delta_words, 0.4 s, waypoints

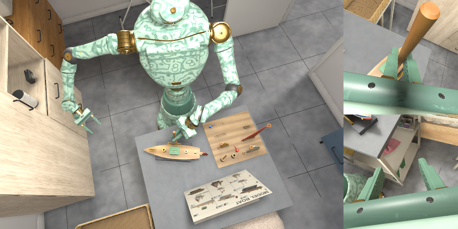R -570 1222 411, 59 62 -52, -65 0 -76, 62. L -65 1082 297, -68 63 -38, -49 -1 87, 11. Base. Camera 1414, -7 93 37, 100 7 0

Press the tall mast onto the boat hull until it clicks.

R right 0 tipaway 0 L left 74 down 36 near 18 cw 10 close 11 B500500499
